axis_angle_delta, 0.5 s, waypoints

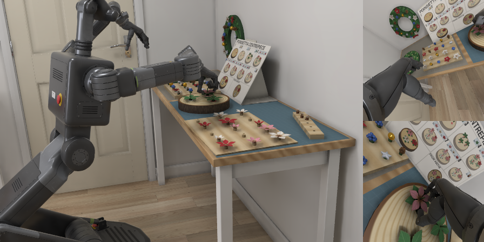R 666 27 53, 0 -9 -100, 100 -3 1, 33, tips 15 14 109, 15 80 110, 6 44 74, -10 40 66, -21 39 59. L 477 395 264, 0 0 -100, -100 0 0, 96, tips 15 12 123, 21 -106 124, 4 -106 125, -13 -107 122, -28 -104 102. Base. Camera -377 -1479 501, 48 82 -30, 85 -52 -5

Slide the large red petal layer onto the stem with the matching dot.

right position: -0.2 -0.3 2.5; gripper: 3.3; thumb: 0.0 0.0 0.0; index: 0.0 0.0 0.0; middle: 0.0 0.0 -0.1; ring: 0.0 0.0 0.0; little: -0.1 0.0 -0.1
left position: 0.0 0.0 0.0
base: 0.0 0.0 0.0
